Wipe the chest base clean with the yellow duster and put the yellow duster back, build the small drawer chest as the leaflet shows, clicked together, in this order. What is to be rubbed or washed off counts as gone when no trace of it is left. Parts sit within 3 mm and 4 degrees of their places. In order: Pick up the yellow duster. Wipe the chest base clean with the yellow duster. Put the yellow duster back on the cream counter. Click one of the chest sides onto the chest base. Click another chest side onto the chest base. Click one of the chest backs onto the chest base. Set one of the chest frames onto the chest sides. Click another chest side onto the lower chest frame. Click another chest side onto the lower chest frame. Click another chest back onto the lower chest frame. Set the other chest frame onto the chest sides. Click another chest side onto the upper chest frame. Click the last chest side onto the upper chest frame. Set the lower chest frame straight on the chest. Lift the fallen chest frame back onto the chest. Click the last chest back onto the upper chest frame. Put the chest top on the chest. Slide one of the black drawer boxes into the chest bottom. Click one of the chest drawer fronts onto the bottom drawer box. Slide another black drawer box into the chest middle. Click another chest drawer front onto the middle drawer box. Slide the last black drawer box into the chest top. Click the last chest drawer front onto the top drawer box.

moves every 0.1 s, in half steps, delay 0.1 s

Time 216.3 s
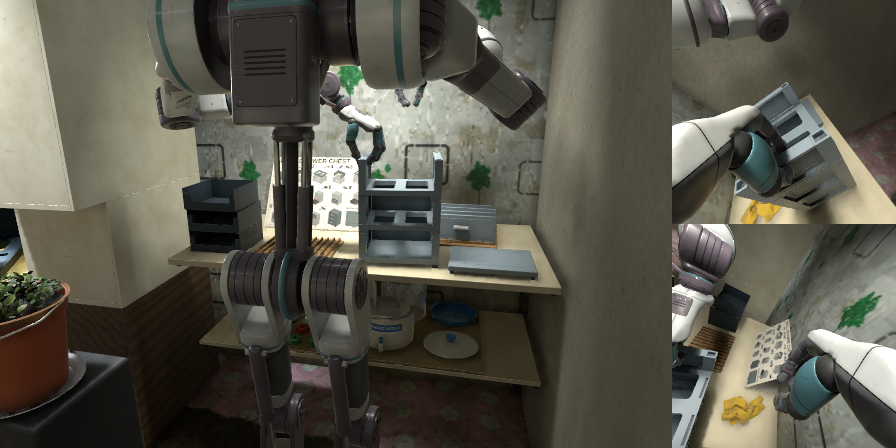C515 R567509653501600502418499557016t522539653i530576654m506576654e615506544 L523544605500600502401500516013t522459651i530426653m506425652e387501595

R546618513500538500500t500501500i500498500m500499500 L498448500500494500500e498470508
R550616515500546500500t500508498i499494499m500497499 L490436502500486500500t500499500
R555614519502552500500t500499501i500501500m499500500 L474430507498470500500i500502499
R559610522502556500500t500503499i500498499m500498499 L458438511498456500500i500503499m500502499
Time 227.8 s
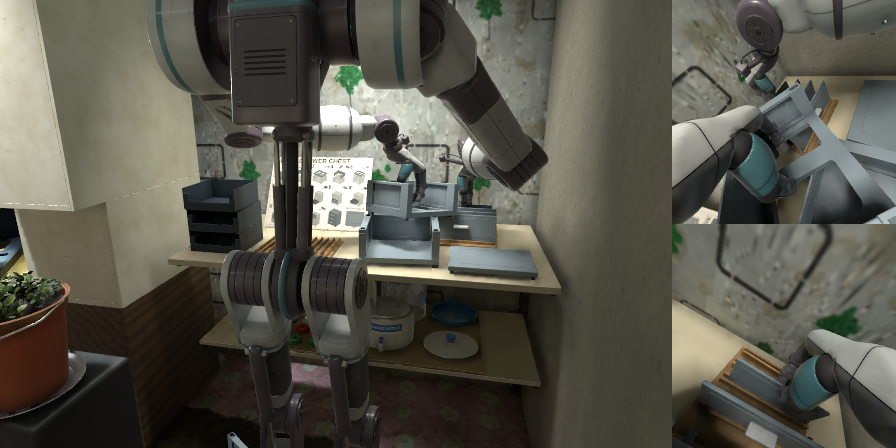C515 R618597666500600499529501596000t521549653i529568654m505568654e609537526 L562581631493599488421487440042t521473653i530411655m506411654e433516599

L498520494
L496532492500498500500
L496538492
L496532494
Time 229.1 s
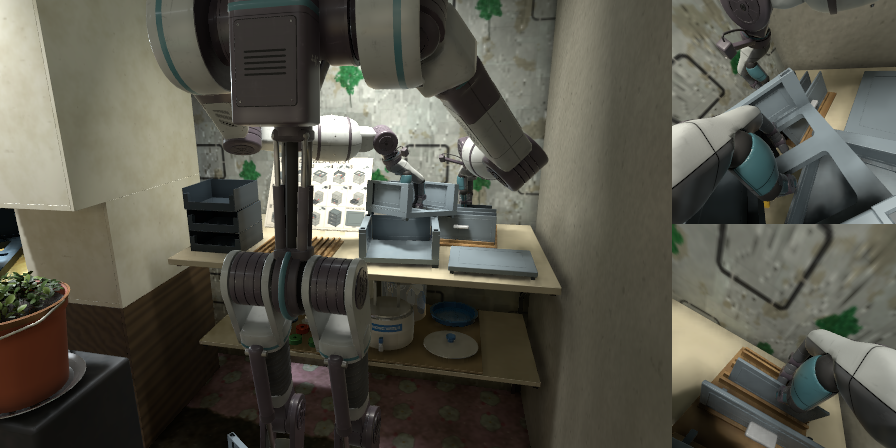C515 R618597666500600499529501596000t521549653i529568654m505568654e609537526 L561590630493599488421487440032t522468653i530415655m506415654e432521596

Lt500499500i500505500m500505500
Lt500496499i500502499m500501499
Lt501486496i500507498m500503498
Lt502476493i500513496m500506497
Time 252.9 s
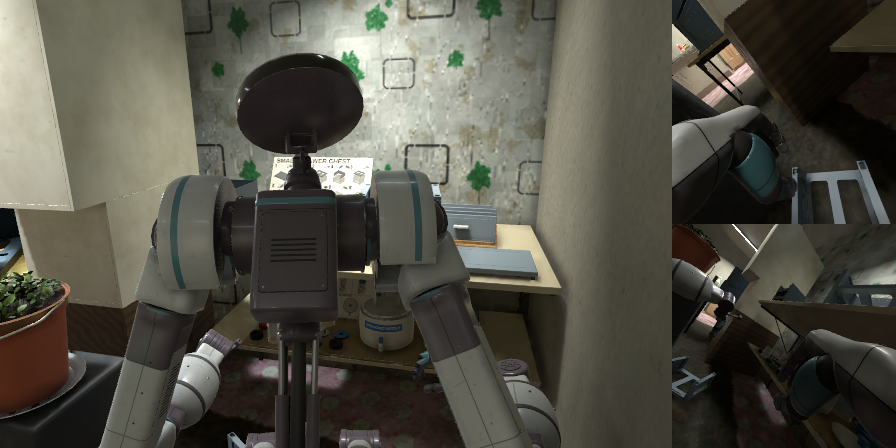C515 R559689526453576544445435553018t521538653i530578654m506577654e571649385 L389724557500600499589500455045t521475653i529410655m505409655e396673430

R500512500e496514501 L501512502e498516500
R500506502e498506501
Re498502501
hold
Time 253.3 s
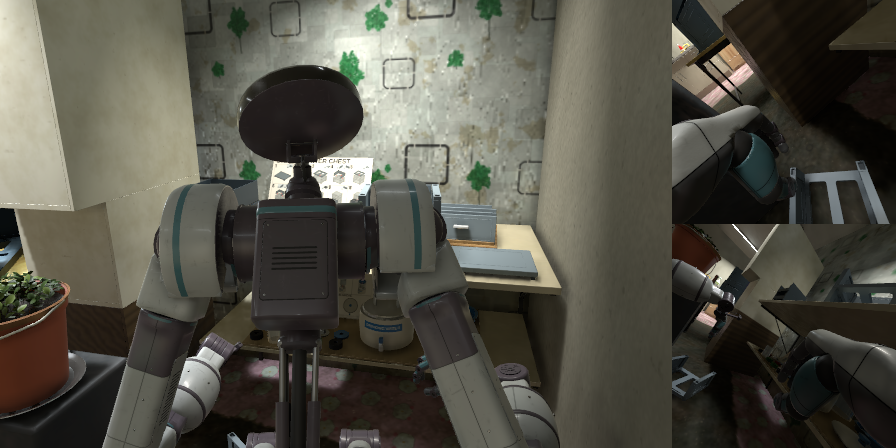C515 R559690526453576545446435552018t521538653i530578654m506577654e571651385 L389725557500600500589500455045t521475653i529410655m505409655e396675430

hold
hold
L500510498500492500500t501499501m500501500
L502520499500484500500
L506534500500474498500t501499500
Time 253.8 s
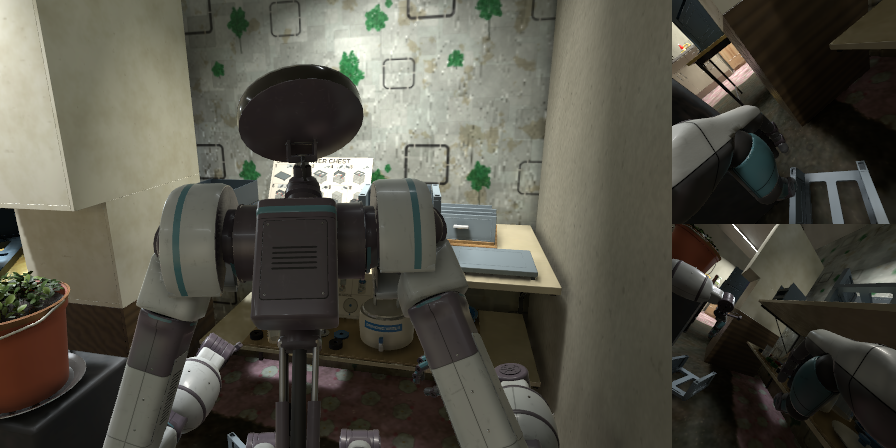C515 R559690526453576545446435552018t521538653i530578654m506577654e571651385 L390726557500600500591500459044t521474653i529410655m506410655e399676430

L509548498500464500500e559524529
L513562497498452500500e543522542
L515570499498444500500e525518556
L513574499498440500500e507514564
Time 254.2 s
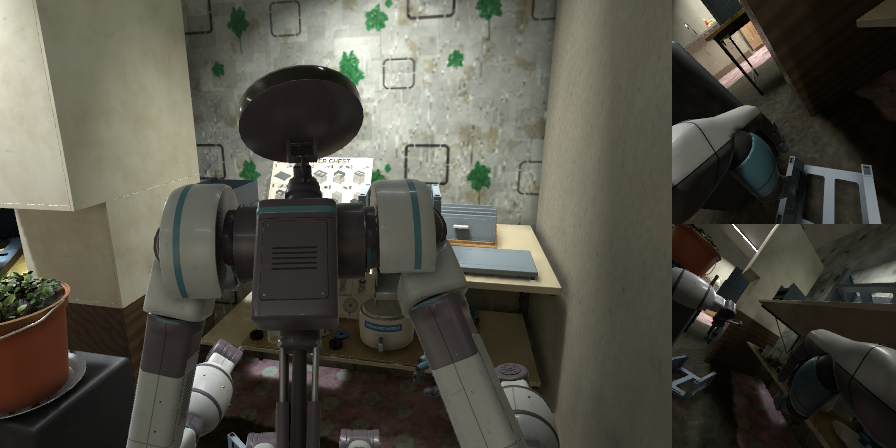C515 R559690526453576545446435553018t521538653i530578654m506577654e571651385 L392737557501600500599499486043t522473653i529410655m506410655e408680438

L513574497500440502500e517514564
L511572497500440502500e549518562
L515572498498440500500e575518562
L513572499498444500500
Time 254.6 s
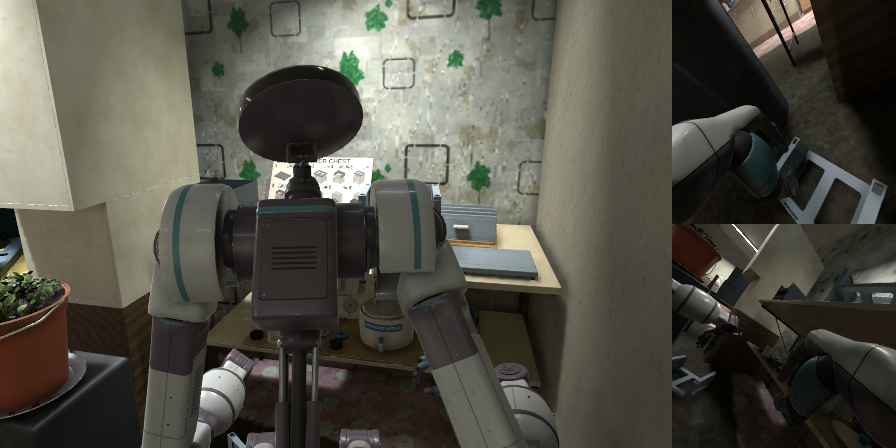C515 R559690526453576545445435553018t521538653i530578654m506577654e571651385 L394752556500600501595499530043t522473653i529410655m506410655e417683451

L511570499498448500500
L511580497498456500500
L509592498500466502500
L504602499500482502500e517500548
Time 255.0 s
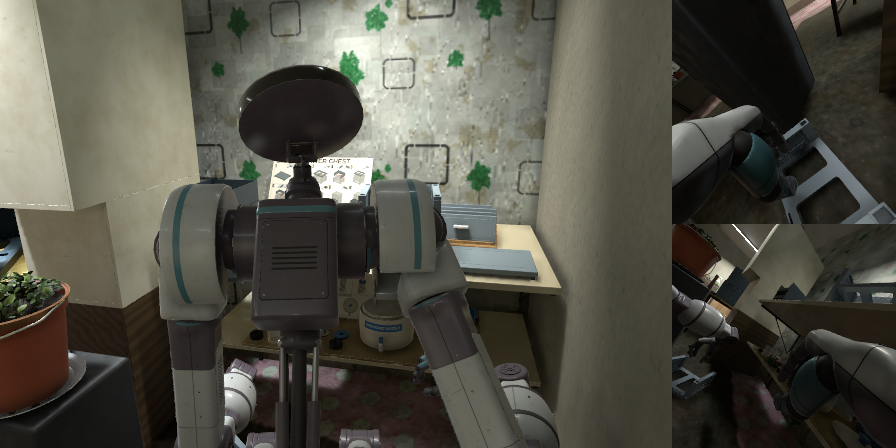C515 R559690526453576545446435553018t521538653i530578654m506577654e571651385 L397769556501600500579499561043t522473653i529410655m506410655e430685463

L502602500e500498543
L500584498e496498534
L500562498
L500540500502500500500
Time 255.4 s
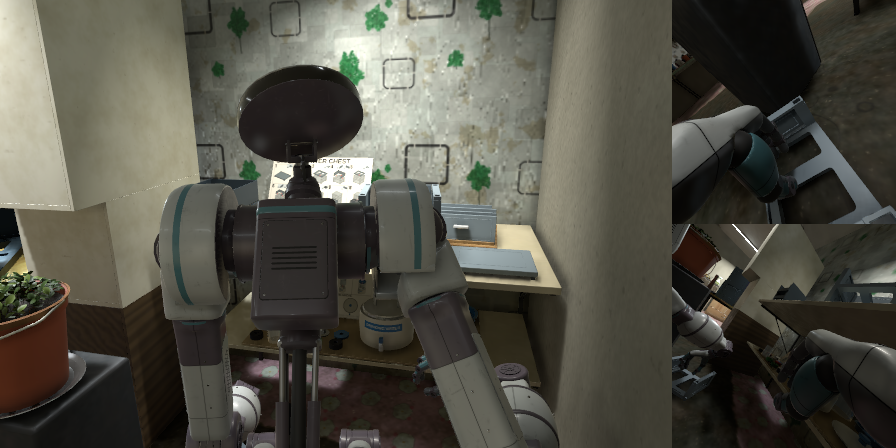C515 R559691526453576545445435553018t521538653i530578654m506577654e571651385 L397788556500600500576500565043t522473653i529410655m506410655e430684471

L500526500
L500512500
hold
hold
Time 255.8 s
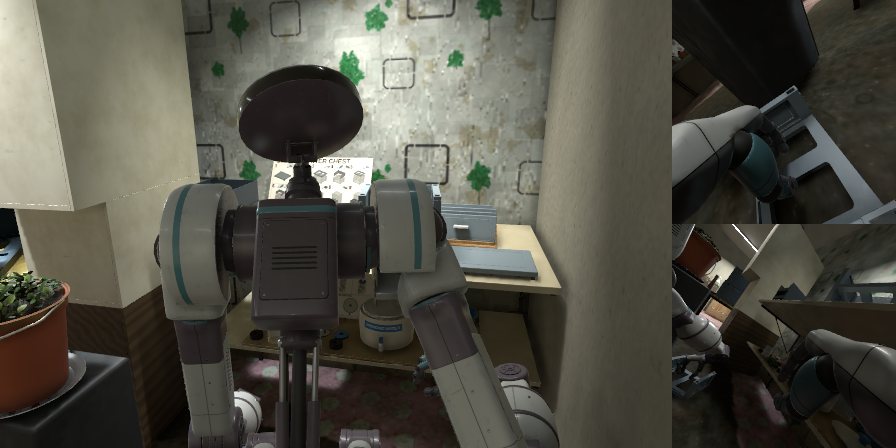C515 R559691526453576545446435553018t521538653i530578654m506577654e571651386 L397793556500600500576500565043t522473653i529410655m506410655e430684473

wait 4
L500498502
L499494504
L499492506
L499494504
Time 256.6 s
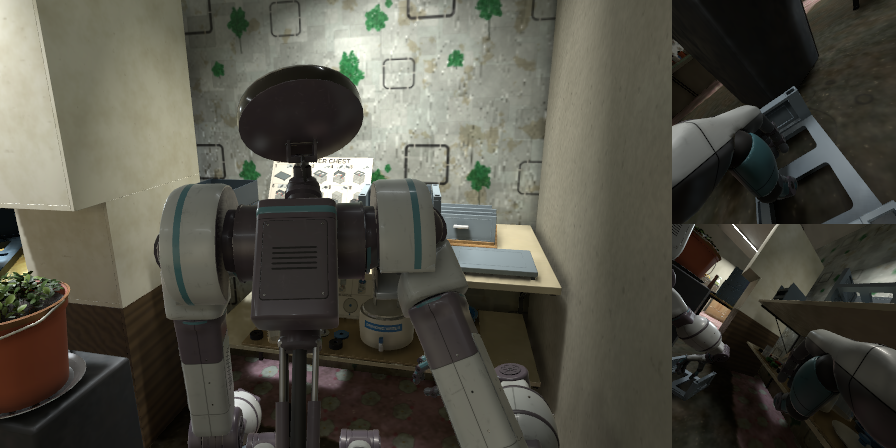C515 R559691526453576545446435553018t521538653i530578654m506577654e571651386 L397792556500600500576500565043t522473653i529410655m506410655e430684473

hold
hold
hold
L500512502
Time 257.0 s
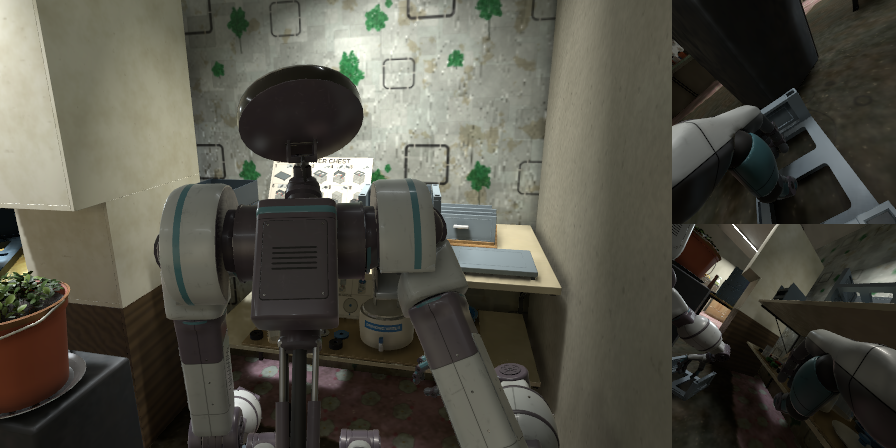C515 R559691526453576545446435553018t521538653i530578654m506577654e571651386 L397792557500600500576500565043t522473653i529410655m506410655e430684473

L500526502
L500542500
L499550498500500502500
L500542500
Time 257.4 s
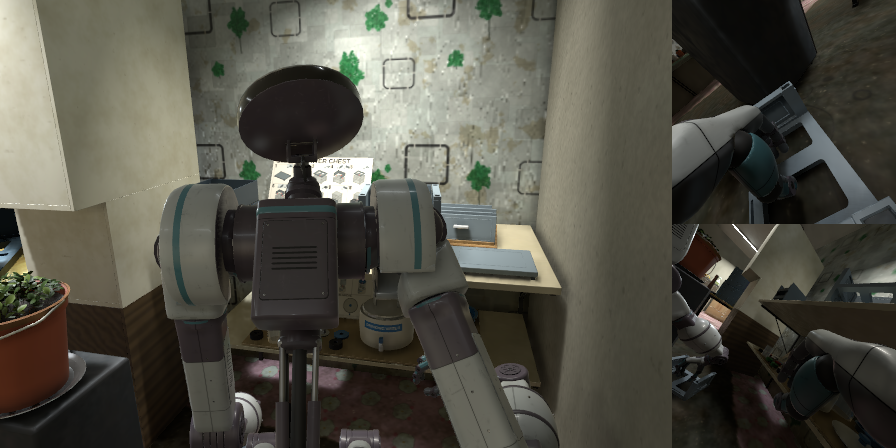C515 R559691526453576545446435553018t521538653i530578654m506577654e571651385 L396800557500600500576500565043t522473653i529410655m506410655e430683479

L500528500
hold
L500504500
L500500500
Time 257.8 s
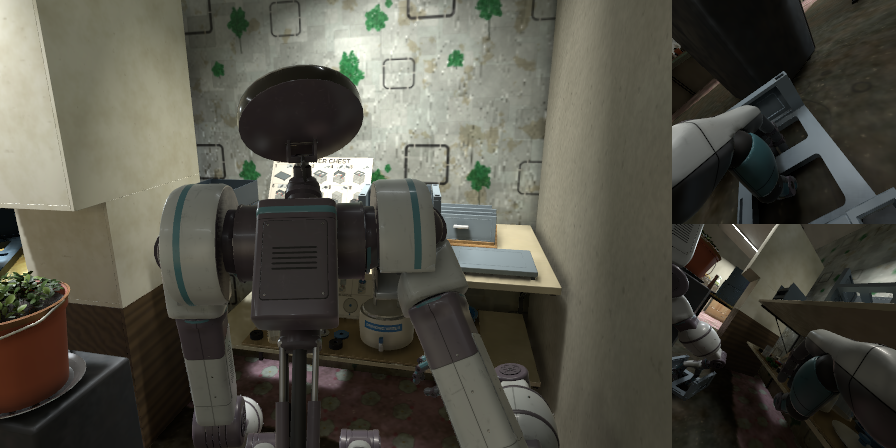C515 R559691526453576545446435553018t521538653i530578654m506577654e571651385 L396803557499600500576500565043t522473653i529410655m506410655e430683482

hold
Lt500499500i501503500m500503500
Lt500495500i501506500m500506500
Lt500492500i500509500m500509500
Lt500489500i500510500m500511500
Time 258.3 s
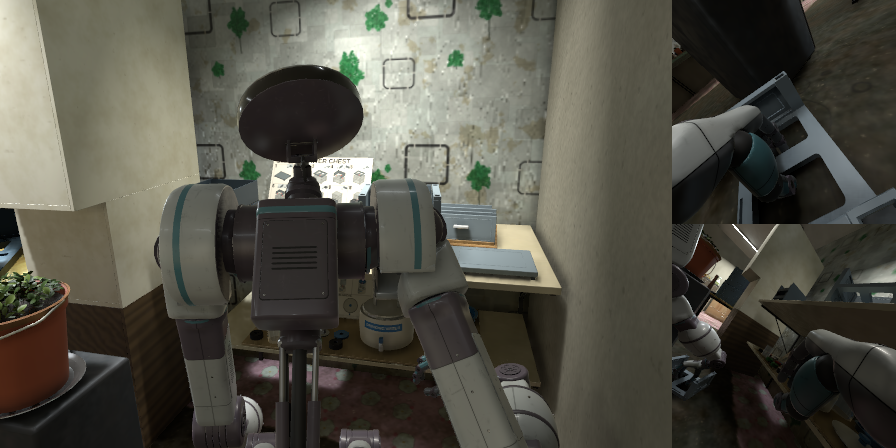C515 R559691526453576545446435553018t521538653i530578654m506577654e571651386 L396803557499600500576500565034t522469653i530415655m506415655e430683482

Lt499500500i500501499m500501499
Lt500496498i500503498m500501498
Lt501486496i500509497m501504497
Lt502476493i499515496m501508497
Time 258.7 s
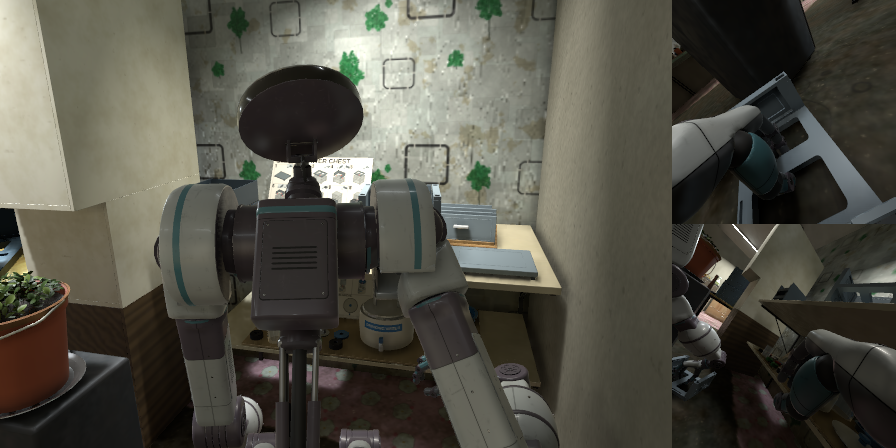C515 R559691526453576545446435553018t521538653i530578654m506577654e571651385 L396803557499600500576500565028t522466653i530419654m506418654e430683482

hold
Lt502477493i499516495m500509497
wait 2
L500484500
L500466500
L500440500500504500500
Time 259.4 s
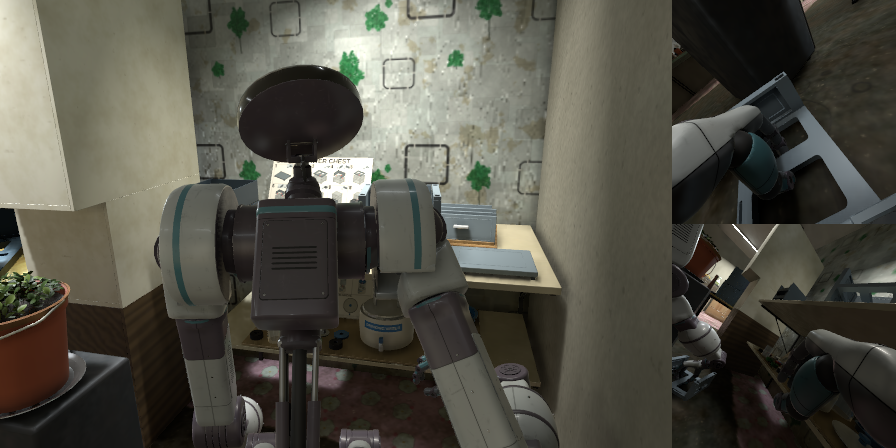C515 R559691526453576545446435553018t521538653i530578654m506577654e571651386 L396801557499600500576500565026t522465653i529419654m506419654e430683479

L500420498500510500500e478506439
L503416495500520500500e446504429
L506424491498530500500e425500430
L513432489499536498500e432496434
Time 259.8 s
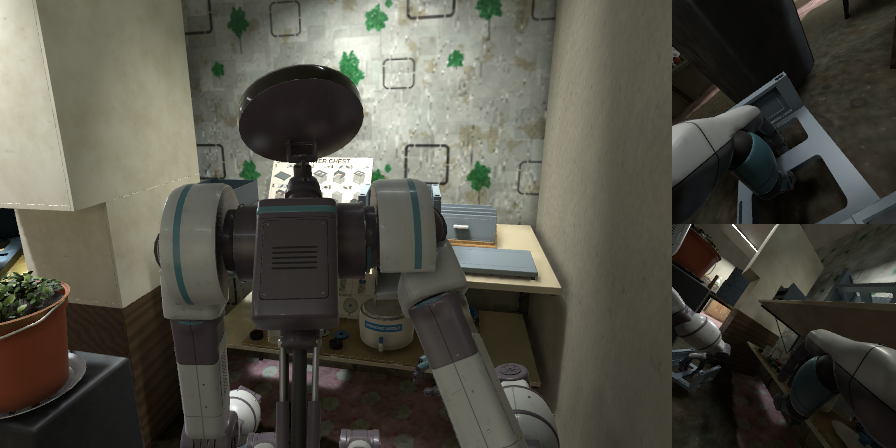C515 R559691526452576545446435552018t521538653i530578654m506577654e571652386 L397785556499600501582501557026t522465653i529419654m506419654e421684465

L513434489499536498500e447494438
L511436488500536498500e457492442
L509438490500536500500e456490446
L509438490500536500500e464488448
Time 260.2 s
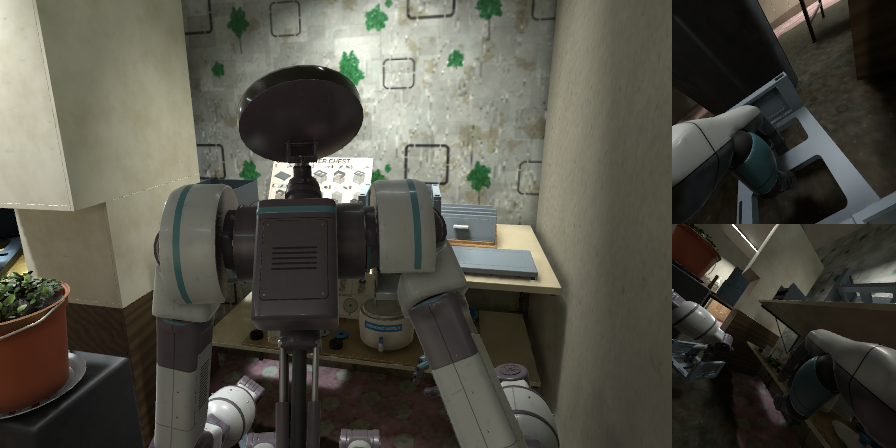C515 R559691526452576545446435552018t521538653i530578654m506577654e571652386 L400772554499600500594500534026t522465653i529419654m506419654e411683452

L511438490500534500500e469488449
L509436490500534498500e463486452
L511436490499536498500e453482457
L509436490500536500500e446480462
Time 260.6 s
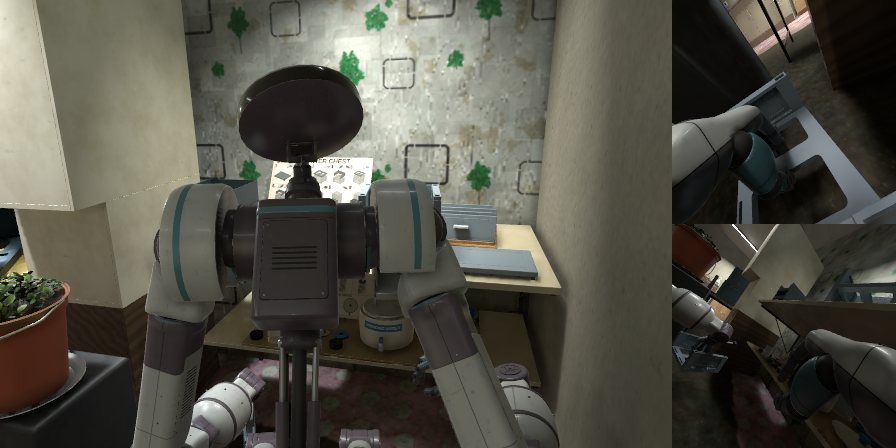C515 R559691526452576545446435552018t521538653i530578654m506577654e571652386 L402758552500600500600500509026t522465653i529419654m506419654e402679442

L511438490500536500500e445478466
L509438490500534500500e442474469
L510436492500534498500e441472473
L509436490500534498500e438470474
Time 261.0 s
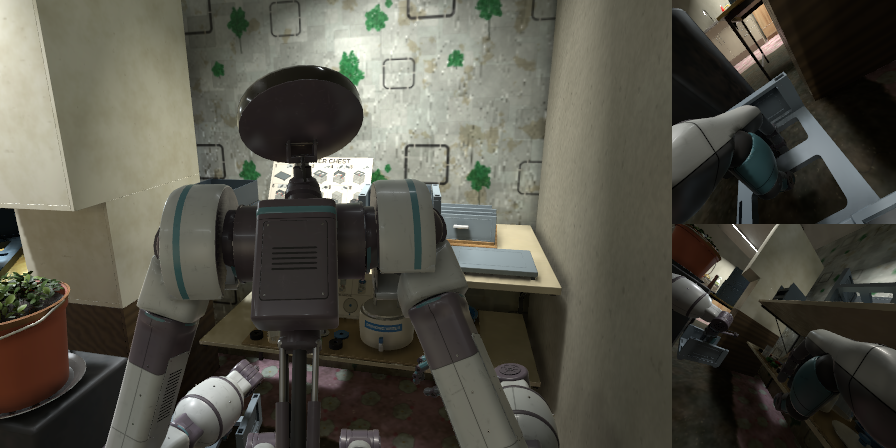C515 R559691526453576545446435552018t521538653i530578654m506577654e571651385 L404745549499600500599501483026t522465653i529419654m506419654e390674436

L511436490500536498500e437468478
L511438490500536500500e436466482
L509438490500534500500e440464485
L507448489498528500500e447468489
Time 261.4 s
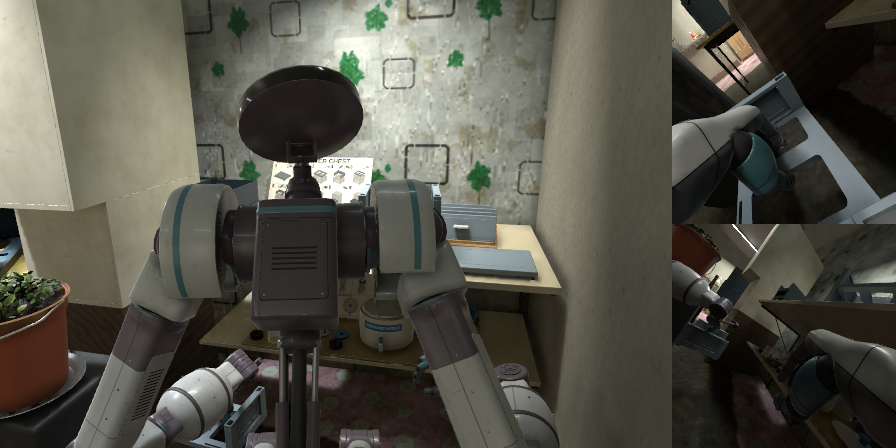C515 R559691526453576545446435552018t521538653i530578654m506577654e571652385 L406732547499600500591501458026t522465653i529419654m506419654e377667432

L506458493499522498500
L505472497500516498500
L502480499500510500500
L502490499500506500500
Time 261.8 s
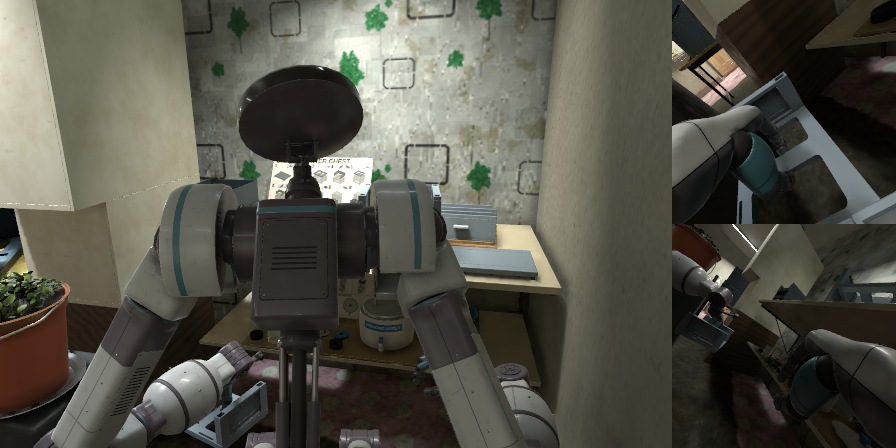C515 R559691526453576545446435552018t521538653i530578654m506577654e571652386 L407724546500600500583500445026t522465653i529419654m506419654e371663431

L500496500
hold
hold
hold
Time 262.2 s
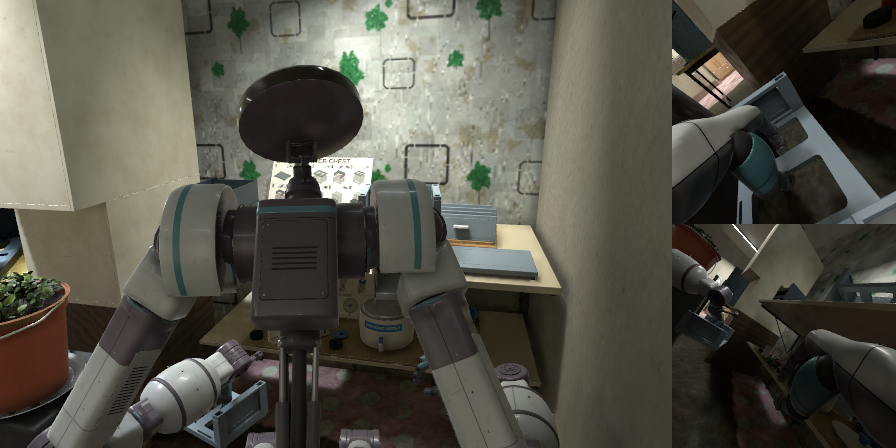C515 R559691526453576545446435553018t521538653i530578654m506577654e571652385 L407723546500600500582500443026t522465653i529419654m506419654e370663430

R500498500 L500496500
R500492500e498494500 L500492502e516500492
R500486500e498488500 L500484502e531500483
R500478500e498482500 L500476500e538494479
R500472500e500476500 L500470500e536486480
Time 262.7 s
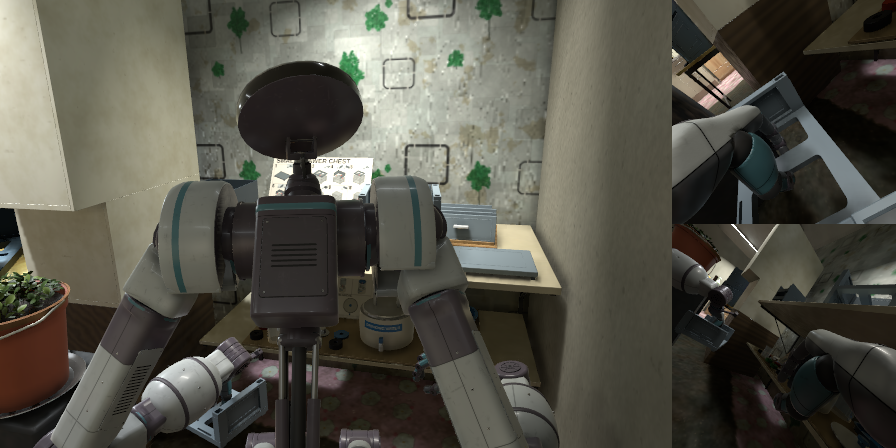C515 R559688526453576545446435552018t521538653i530578654m506577654e571649385 L407720546500600500582500443026t522465653i529419654m506419654e375662428

R500464500e500470500 L500464500e535478482
R500460500500500498500e500466498 L500458500e535472482
R500454500e500462498 L500452500502498500500t502476493m500508498e535470484
R500448500e503460497 L500444502e535470484
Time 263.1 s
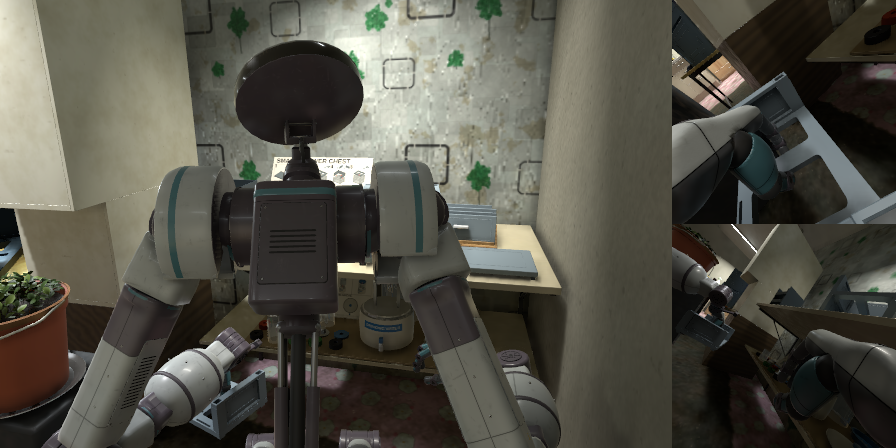C515 R559679526453576545445435552018t521538653i530578654m506577654e571642385 L407712546500600500583500444026t522465653i529419654m505419654e383657424

R500448500e505460497 L500446500e532470487
R500454500e502464499 L502454500e527468490
R500456500e502464499 L500456502e523468491
R500460500e500464500 L500458500e520466493
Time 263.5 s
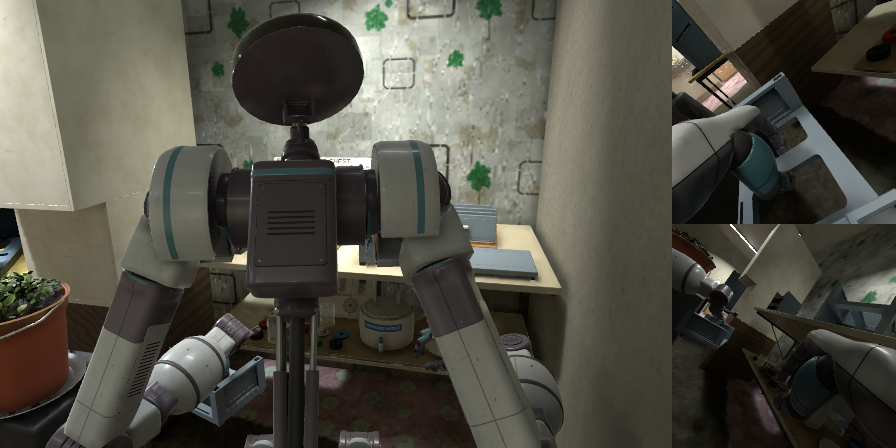C515 R559668527453576545445435552018t521538653i530578654m506577654e571634385 L407701547500600501583500444026t522465653i529419654m505419655e388650422

R500458500e502464499 L500456500e520466493
R500460500e500464500 L500458500e518466492
R502458500502500500500e502464500 L500456500e520466493
R502456500e502464500 L500454500e520466495
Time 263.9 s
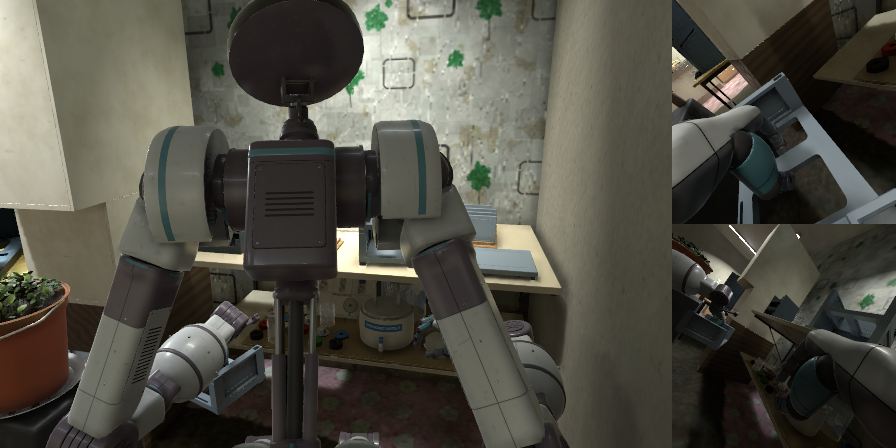C515 R559660527453576546445434552018t521538653i530578654m506577654e572627385 L407692547500600501583500444026t522465653i529419654m505419655e393643420

R500456500e502464499 L500456500e518466494
R500456500e502464499 L500456500e518466494
R500458500e502464500 L500456500e517466496
R500458500e502464500 L500456500e516466496
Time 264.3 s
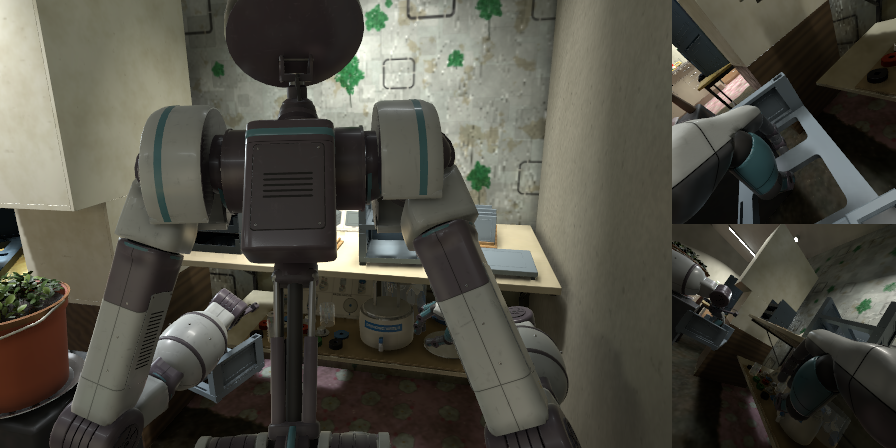C515 R559650527453575546445434552018t521538653i530578654m506577654e572619384 L407683547500600501583500444026t522465653i529419654m505419655e396636419

R500456500e502464500 L500456500e517466496
R500456500e502464500 L500456502e517466496
R500458502e502464500 L500456502e517466498
R500460502e502464500 L500458500e516464496
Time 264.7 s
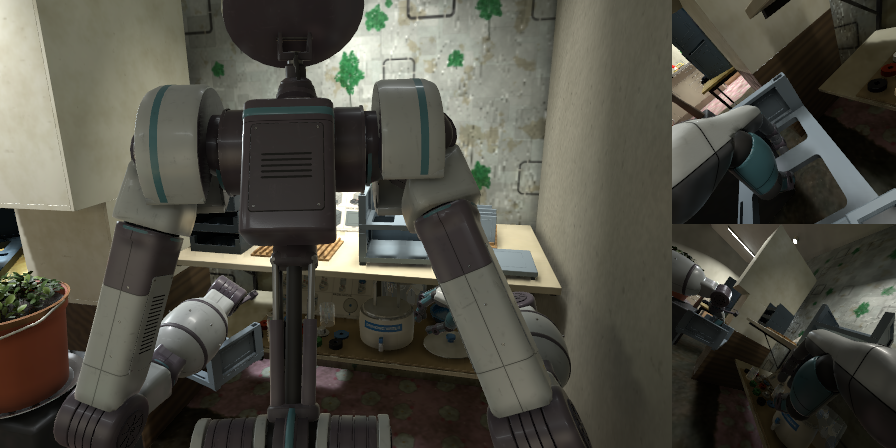C515 R559641527453575546445434552018t521538653i530578654m506577654e572611384 L407674547500600501583500444026t522465653i529419654m505419655e400629419

R500456500e502462500 L500454500e517464496
R500456500e500462500 L500454500e517464496
R500454500e500462500 L500452502e517464498
R500452500e502462500 L500450502e517462498
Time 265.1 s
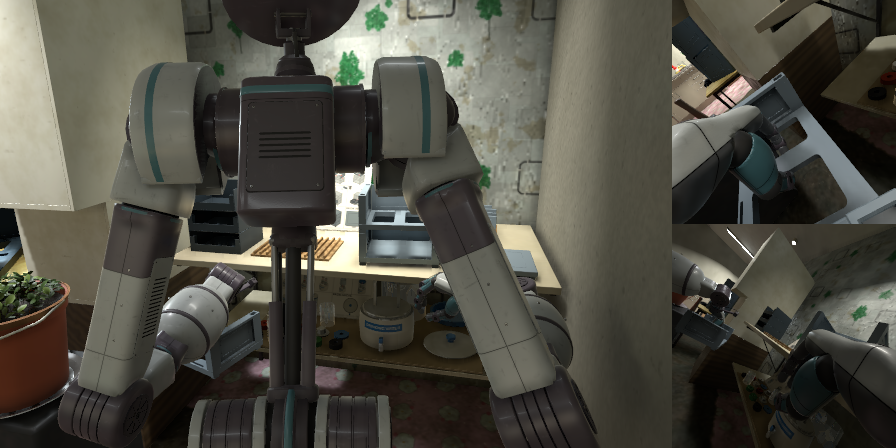C515 R559632527453575546445434552018t521538653i530578654m506577654e573603384 L407665547500600501583500444026t522465653i529419654m505419655e404621418

R500454500e500462500 L501452502e517462498
R500456502e500462500 L502454500e517462496
R500456500e500462500 L500454500e517460496
R500456500e502460500 L500454502502500500500e517460496
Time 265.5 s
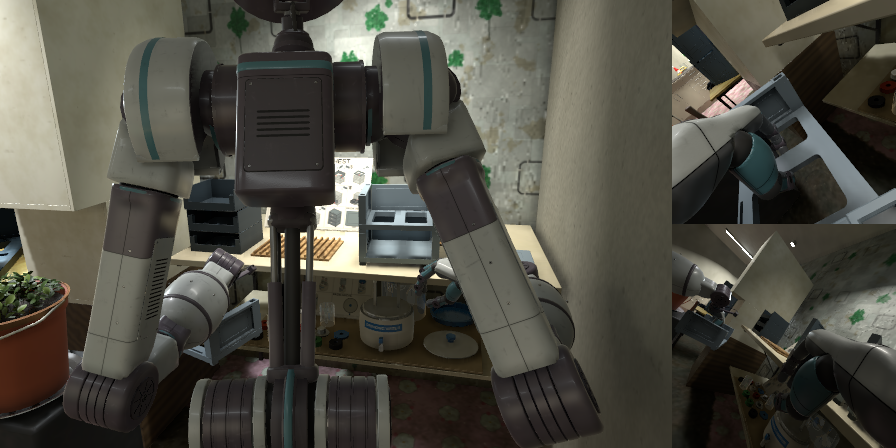C515 R559622527453575546445434552018t521538653i530578654m506577654e573595384 L407655547500600501583500444026t522465653i529419654m505419655e407613418

R500456500e500462500 L500456502e517460496
R500456502e500462502 L500456500e519460497
R500456500e500462500 L500452502e519458499
R500458500e500460500 L500454500e521458497
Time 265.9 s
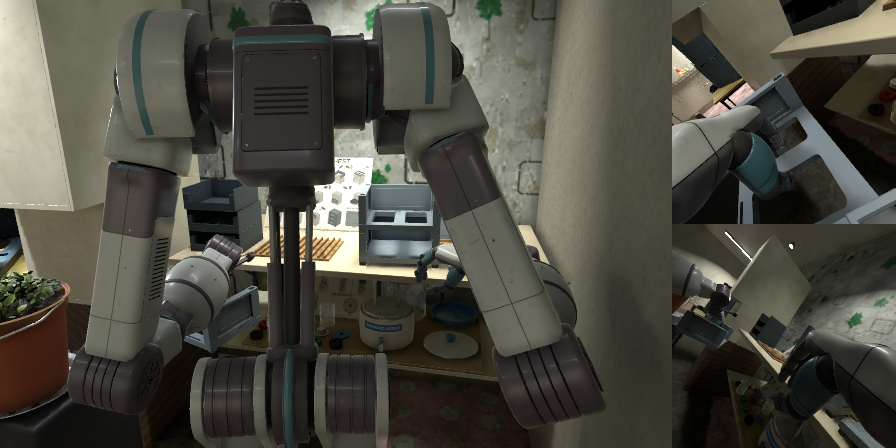C515 R559613527453575546445434552018t521538653i530578654m506577654e573587384 L407645548500600502583501444026t522465653i529419654m505419655e411604417

R500456500e502462500 L500454500e523458498
R500456500e502462500 L500456500e523458498
R500456500e502462499 L500456500e525458498
R500458498e502464499 L500458498e528458497
